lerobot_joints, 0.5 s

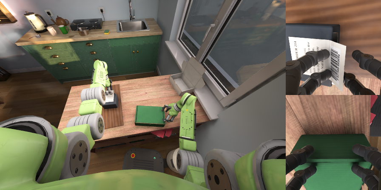R joints 5 -29 59 76 151 135 -52, 419 -140 865, 1 35 -94, -100 -3 -2, 60, tips 19 -38 146, 18 38 147, -18 38 147, -18 -37 146. L joints 17 42 26 21 134 127 -51, 582 356 878, -23 -5 -97, 95 20 -24, 34, tips 19 37 147, 18 -14 147, -18 -10 147, -18 9 147. Torso joints 740. Base. Camera 103 8 1576, 57 5 -82, 9 -100 0
{"right_j1.pos": 5.3, "right_j2.pos": -29.0, "right_j3.pos": 58.8, "right_j4.pos": 76.1, "right_j5.pos": 151.1, "right_j6.pos": 134.7, "right_j7.pos": -51.8, "right_grip.pos": 47, "right_thumb_x.pos": 18.6, "right_thumb_y.pos": -37.8, "right_thumb_z.pos": 146.4, "right_index_x.pos": 18.4, "right_index_y.pos": 37.8, "right_index_z.pos": 146.5, "right_middle_x.pos": -18.4, "right_middle_y.pos": 38.0, "right_middle_z.pos": 146.5, "right_ring_x.pos": -18.4, "right_ring_y.pos": -37.0, "right_ring_z.pos": 146.4, "left_j1.pos": 17.0, "left_j2.pos": 41.8, "left_j3.pos": 25.6, "left_j4.pos": 20.6, "left_j5.pos": 133.6, "left_j6.pos": 127.2, "left_j7.pos": -50.5, "left_grip.pos": 27, "left_thumb_x.pos": 18.7, "left_thumb_y.pos": 36.6, "left_thumb_z.pos": 146.6, "left_index_x.pos": 18.4, "left_index_y.pos": -13.8, "left_index_z.pos": 146.8, "left_middle_x.pos": -18.4, "left_middle_y.pos": -9.9, "left_middle_z.pos": 146.7, "left_ring_x.pos": -18.4, "left_ring_y.pos": 9.4, "left_ring_z.pos": 147.1, "t1.pos": 740.3, "forward.pos": 0.0, "left.pos": 0.0, "turn_left.pos": 0.0}

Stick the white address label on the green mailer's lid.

{"right_j1.pos": 4.9, "right_j2.pos": -28.3, "right_j3.pos": 58.5, "right_j4.pos": 74.8, "right_j5.pos": 150.3, "right_j6.pos": 135.0, "right_j7.pos": -51.5, "right_grip.pos": 47, "right_thumb_x.pos": 18.6, "right_thumb_y.pos": -37.6, "right_thumb_z.pos": 146.4, "right_index_x.pos": 18.4, "right_index_y.pos": 38.2, "right_index_z.pos": 146.5, "right_middle_x.pos": -18.4, "right_middle_y.pos": 37.6, "right_middle_z.pos": 146.5, "right_ring_x.pos": -18.4, "right_ring_y.pos": -44.3, "right_ring_z.pos": 147.8, "left_j1.pos": 17.0, "left_j2.pos": 44.8, "left_j3.pos": 22.8, "left_j4.pos": 19.7, "left_j5.pos": 134.3, "left_j6.pos": 126.2, "left_j7.pos": -49.9, "left_grip.pos": 16, "left_thumb_x.pos": 18.7, "left_thumb_y.pos": 31.1, "left_thumb_z.pos": 146.1, "left_index_x.pos": 18.4, "left_index_y.pos": -1.6, "left_index_z.pos": 143.4, "left_middle_x.pos": -18.4, "left_middle_y.pos": 0.3, "left_middle_z.pos": 143.3, "left_ring_x.pos": -18.4, "left_ring_y.pos": -2.5, "left_ring_z.pos": 143.3, "t1.pos": 739.9, "forward.pos": 0.1, "left.pos": 0.0, "turn_left.pos": 0.0}
